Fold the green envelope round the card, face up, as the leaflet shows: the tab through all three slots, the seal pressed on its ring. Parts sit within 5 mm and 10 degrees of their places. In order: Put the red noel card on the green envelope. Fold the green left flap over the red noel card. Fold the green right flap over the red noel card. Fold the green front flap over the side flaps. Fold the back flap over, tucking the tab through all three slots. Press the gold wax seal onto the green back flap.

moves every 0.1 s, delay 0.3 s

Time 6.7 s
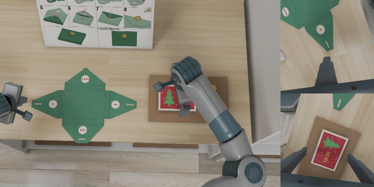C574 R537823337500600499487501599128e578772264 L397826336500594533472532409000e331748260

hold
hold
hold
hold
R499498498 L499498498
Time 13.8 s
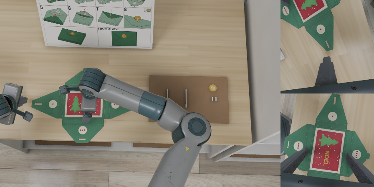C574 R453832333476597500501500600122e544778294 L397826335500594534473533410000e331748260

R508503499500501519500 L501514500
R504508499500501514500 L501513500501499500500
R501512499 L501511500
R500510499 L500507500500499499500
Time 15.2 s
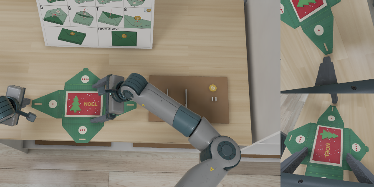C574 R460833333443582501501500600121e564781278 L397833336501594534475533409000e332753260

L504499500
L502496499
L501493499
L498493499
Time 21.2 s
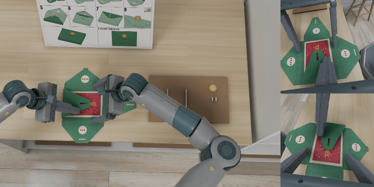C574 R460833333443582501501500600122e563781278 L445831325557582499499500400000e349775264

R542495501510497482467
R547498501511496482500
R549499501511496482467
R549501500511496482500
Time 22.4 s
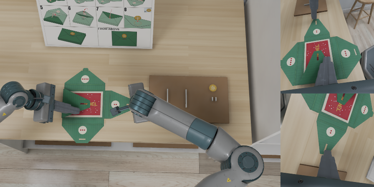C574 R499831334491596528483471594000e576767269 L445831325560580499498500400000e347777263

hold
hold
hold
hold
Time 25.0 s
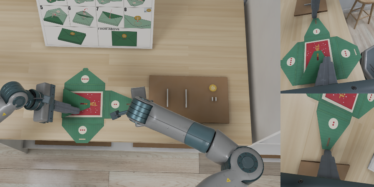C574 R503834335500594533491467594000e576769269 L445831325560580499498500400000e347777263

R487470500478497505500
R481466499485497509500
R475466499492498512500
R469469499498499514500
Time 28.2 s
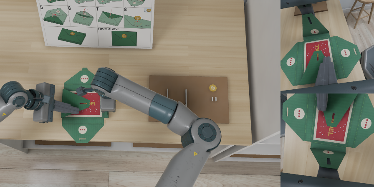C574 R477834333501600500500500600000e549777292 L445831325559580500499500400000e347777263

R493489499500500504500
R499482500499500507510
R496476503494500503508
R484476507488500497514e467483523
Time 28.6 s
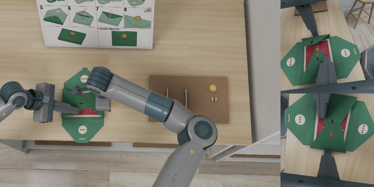C574 R472832333500600500500500600000e546777294 L445831325560580500499500400000e347777263

R467484514483500495500e445475535
R458494521481500496519e436470536
R455506523481500499500e432473532
R458512523482500500500e430485525
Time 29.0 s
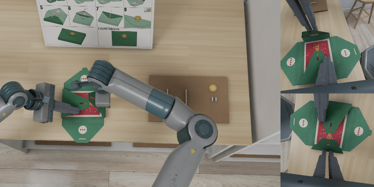C574 R470825334497600494500506600023e543774296 L445831325559580500499501400000e347777263

R470517517488500500500
R484518510
R495517506
R500513506
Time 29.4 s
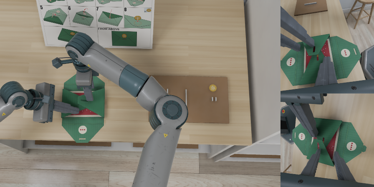C574 R456825342500595470500530595042e521765307 L445831325560580499499500400000e347777263

R500512505
R500511503
R499508500
hold
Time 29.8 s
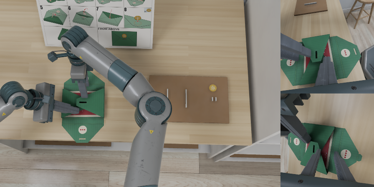C574 R452831345500594465500535594042e512767309 L445831325560580499499500400000e347777263

hold
L501500498
L502492496499500502500
L504488486498497505500
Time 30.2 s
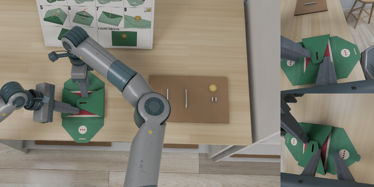C574 R452833346500594466500534594041e512767309 L445831325560580500499501400000e347777263

L506485474497494508500e495477504
L507491458496492511500e490474502
L508496448495491511500
L509503441495491511500
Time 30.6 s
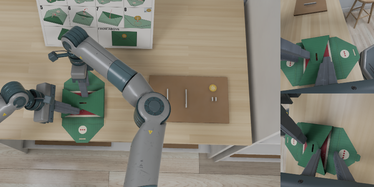C574 R452833346500594466500534594040e512767309 L446829324558582500500500400000e347775263

L509508441495491511500
L507514450495491512500
L504517463495491511500
L502513479496494508500
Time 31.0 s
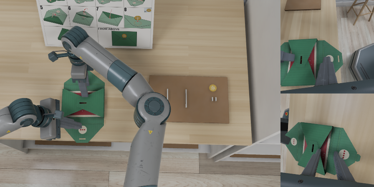C574 R452833346500594466500534594040e512767309 L449827308547588501511496401000e344767264

L500507490498497504500
hold
hold
L499499500
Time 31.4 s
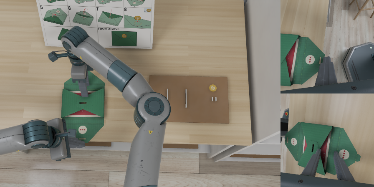C574 R452833346500594466500534594041e512767309 L451832294535594501522493403000e347763266

hold
hold
L500500501
hold
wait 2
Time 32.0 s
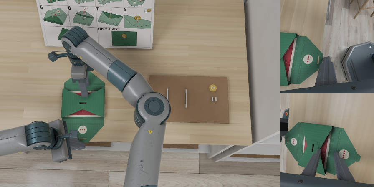C574 R452833346500594466500534594041e512767309 L451833293534594500522492403000e348763266

L499505499502507500500
L498509500505514500500
L497509503507519500500
L497504506507519500500
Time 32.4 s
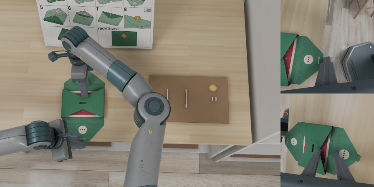C574 R452833346500594466500534594041e512767309 L451833293534594500522492403000e348763266

L498495506
L499487505501504500500
L499479507
L500475509
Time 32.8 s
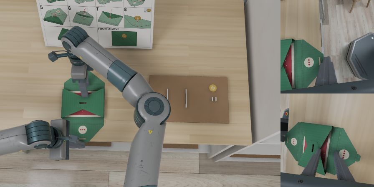C574 R452833346500594466500534594041e512767309 L450835294534594500501499400000e348765266

L500474513
L499475517
L499479523
L499485526
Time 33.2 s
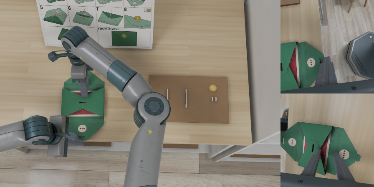C574 R452833346500594466500534594041e512767309 L450829296534594499500499400000e348761266

L499491521
hold
hold
hold
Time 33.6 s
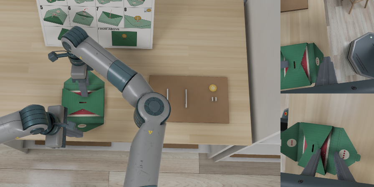C574 R452833346500594466500534594041e512767309 L450821303534594499500499400000e350757267

hold
hold
hold
L500506517508497500500
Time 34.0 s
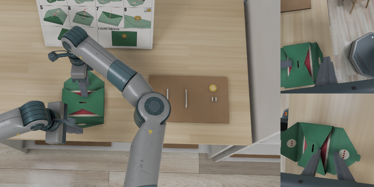C574 R452833346500594466500534594041e512767309 L450821305534594500500500400000e351757267

L500513530515495500500
L500521527517494500500
L500525511513495500500
L499528497501499500500
L499527492490504500500
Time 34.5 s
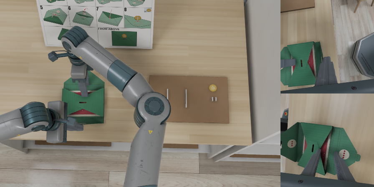C574 R452833346500594466500534594041e512767309 L450823310534594508503507400000e351757267

L499520497485506500500
L500510502487505499500
L500499504492503499500
L500496504
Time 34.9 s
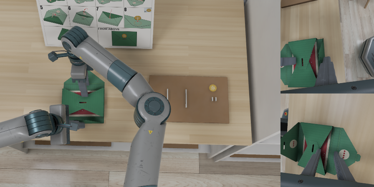C574 R452833346500594466500534594041e512767309 L450832312533593513505512401000e351762267

L500493505
L500490506
L500490509
L500491511
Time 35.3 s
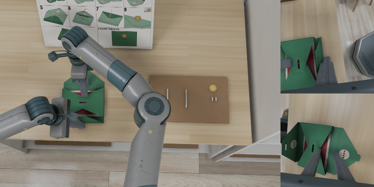C574 R452833346500594466500534594041e512767309 L450834312534594500500500400000e355764268

L500494512
L500496511
L498494506
L497490500
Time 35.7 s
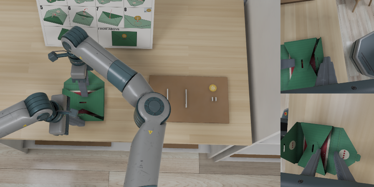C574 R452833346500594466500534594041e512767309 L450831314534594499500499400000e356763268

L494487501503499500500
L492488505504498500500
L491495510505498500500
L490503511505498500500
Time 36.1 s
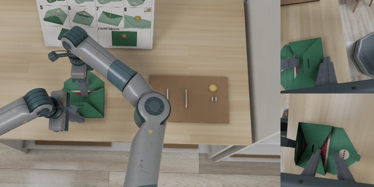C574 R452833347500594466500534594041e512767309 L450829317534594500500500400000e357762268

L492509509
L495512505
L498510503
R500505498 L499508503
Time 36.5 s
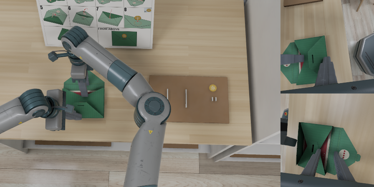C574 R452833346500594466500534594041e512767309 L447827319534594505502505400000e354760268

R500499498
R500492500500499501490
R498486508505497505500
R496484519510495511490
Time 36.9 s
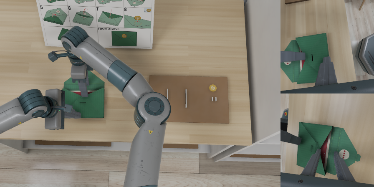C574 R452833346500594466500534594041e512767309 L446829321535594507503506400000e354761268

R495487533514494514500
R494493544515493516489
R493500551516493516500
R492506551516493516490
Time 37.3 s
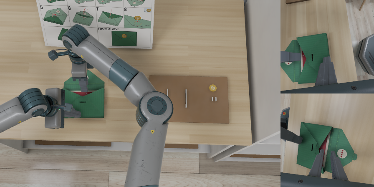C574 R451829349496596471496529596021e514766309 L446829322535594507503506400000e354761268

R493511542517493516500
R494513530516494515500
R496510517512496511500
R498505507
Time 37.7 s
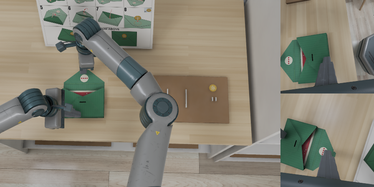C574 R449829366479597487484510598000e517766308 L446829322535594507503506400000e354761268

hold
hold
hold
hold
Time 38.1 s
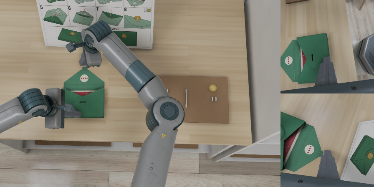C574 R448832374466594499478493597000e522771306 L446829322534594507503506400000e354761268

hold
R499504499
R499507498
R499507495
R499503493
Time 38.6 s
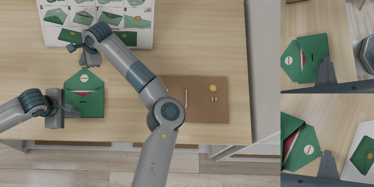C574 R447832374466594500478492597000e522771306 L446829322535594507503506400000e354761268

R499501493
R499500495
R499498497
R499496497
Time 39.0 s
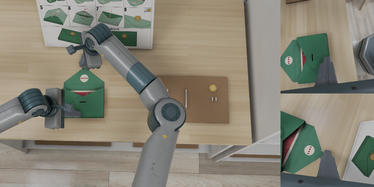C574 R447834373466594500478492597000e523772305 L446829322535594507503506400000e354761268

R499496500
R499498503
R499501504497507500500
R500503502495514500500
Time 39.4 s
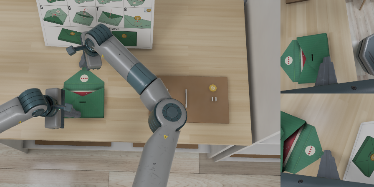C574 R447834372466594501478492597000e523772305 L446829322535594507503506400000e354761268

R501503499493519500500
R502502497493518500500
R501500496
R501498496498504499500
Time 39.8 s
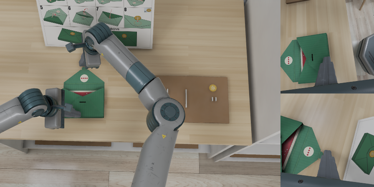C574 R447834373466594500488496599000e522772306 L446829322535594507503506400000e354761268

R500497495
R500496495
R499496492500499500500
R499497490
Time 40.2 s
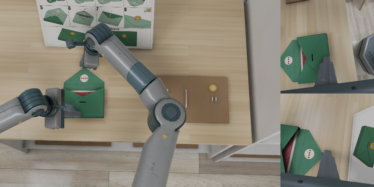C574 R448834373466594500500500600000e523772305 L446829322535594507503506400000e354761268

R499499489
R499502489
R500502493
R500503494
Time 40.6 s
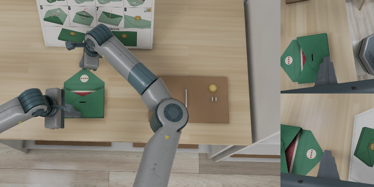C574 R448833371466594500500500600000e524771305 L446829322534594507503506400000e354761268

hold
R499500498500499500500
R499497501502494500500
R498495503505488500500
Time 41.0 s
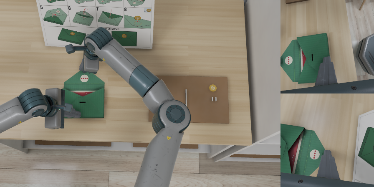C574 R448834368466594500500500600000e526772304 L446829322535594507503506400000e354761268

R498495507506483500500
R498498508506483500500
R499499506504488500500
R499500503
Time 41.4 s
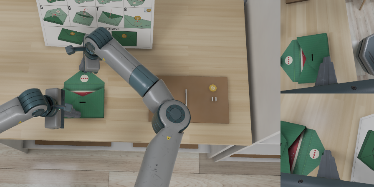C574 R447833369466594500491497600000e526772304 L446829322534594507503506400000e354761268

hold
hold
hold
hold
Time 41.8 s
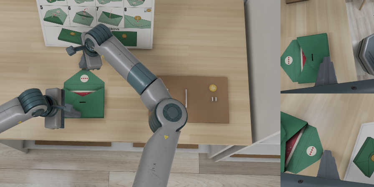C574 R447833371466594500478492597000e524772305 L446829322534594507503506400000e354761268

hold
R500502497
R500505495
R500505492
R499502491
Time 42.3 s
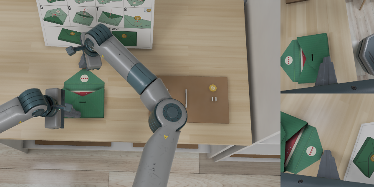C574 R447833371466594500478492597000e524772305 L446829322534594507503506400000e354761268

hold
R499500495
R499497496
R499495496
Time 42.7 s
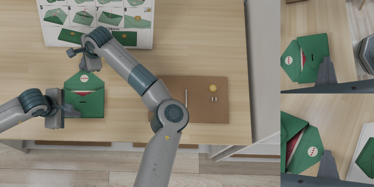C574 R447834370466594500478492597000e525772304 L446829322534594507503506400000e354761268

R500495499
R500497502499501500500
R500502504497507500500
R501504504495514500500
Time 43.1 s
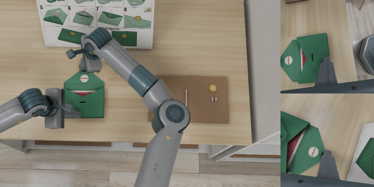C574 R447834369466594501478491597000e526772304 L446829322534594507503506400000e354761268

R501504499493519500500
R501502496493519500500
R500497494
R500492495498504500500
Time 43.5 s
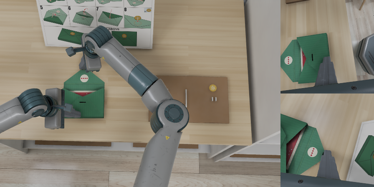C574 R447834370466594500485494599000e525772305 L446829322534594507503506400000e354761268

R499485493500499500500
R499481491
R499480487
R499481484
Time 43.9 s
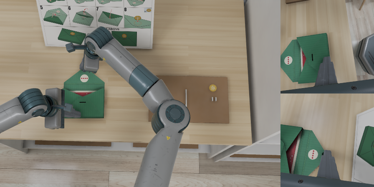C574 R448834370466594501501500600000e526772304 L446829322534594507503506400000e354761268

R499485479
R499489477
R499495481
hold
